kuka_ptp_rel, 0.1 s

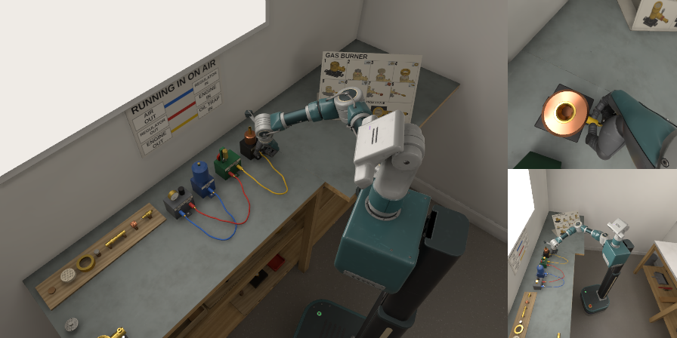R joints 78 59 -101 81 -108 71 -34, 564 -387 25, 32 32 -89, -34 -84 -43, 0, tips 16 36 105, 18 57 108, 7 46 62, -10 43 56, -22 42 51. Torso joints 762. Base. Camera 74 571 1227, 30 -56 -77, -89 -45 -3

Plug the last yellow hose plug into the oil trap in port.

PTP_REL {A1 -0.02, A2 -0.17, A3 0.13, A4 -0.52, A5 0.25, A6 -0.14, A7 -0.46}
